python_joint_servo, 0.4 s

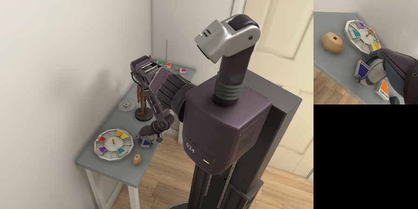R joints -46 69 -55 108 141 70 -16, 23 -391 20, 0 0 -100, 54 -84 0, 41, tips 13 12 104, 20 66 105, 5 66 105, -8 34 55, -18 33 50. Torso joints 822. Base. Camera 493 254 1042, -46 -56 -69, -77 64 0
arm.servo_j([-0.799, 1.198, -0.960, 1.884, 2.468, 1.220, -0.278])
arm.gripper.move(0.041)
arm.move_thumb(0.013, 0.012, 0.104)
arm.move_index(0.020, 0.066, 0.105)
arm.move_middle(0.005, 0.066, 0.105)
arm.move_ring(-0.008, 0.034, 0.055)
arm.move_little(-0.018, 0.033, 0.050)
torso.move(0.822)
base.move(0.000, 0.000, 0.000)

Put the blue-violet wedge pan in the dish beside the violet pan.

arm.servo_j([-0.821, 1.239, -0.968, 1.924, 2.439, 1.234, -0.278])
arm.gripper.move(0.024)
arm.move_thumb(0.013, 0.022, 0.103)
arm.move_index(0.020, 0.061, 0.105)
arm.move_middle(0.005, 0.060, 0.104)
arm.move_ring(-0.009, 0.034, 0.054)
arm.move_little(-0.018, 0.033, 0.049)
